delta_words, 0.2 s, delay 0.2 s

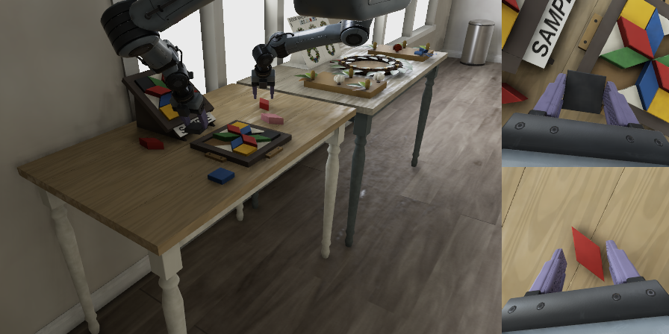R 41 546 1643, 2 90 44, 100 0 -4, 60. L -196 507 1252, 15 89 43, 94 0 -34, 56. Base. Camera 603, -1 48 88, 100 2 0

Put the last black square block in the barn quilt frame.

R right 3 down 5 away 6 cw 1 L right 50 down 27 away 16 cw 16 close 9 B500500500
